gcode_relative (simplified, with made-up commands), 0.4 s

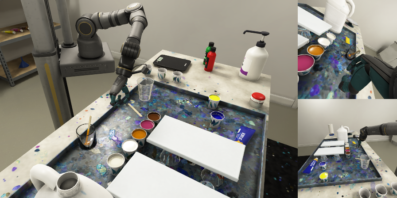R 138 -491 93, 17 -16 -97, -88 -47 -8, 10, tips 14 23 90, 15 56 92, 6 36 62. Camera 27 -1128 585, 27 77 -58, 95 -29 5

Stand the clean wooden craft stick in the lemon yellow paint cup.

G91 G1 X58.7 Y22.5 Z-47.4 A5.2 B7.5 C-5.9 S10.4
M100 (middle) 0.0 -0.4 1.3
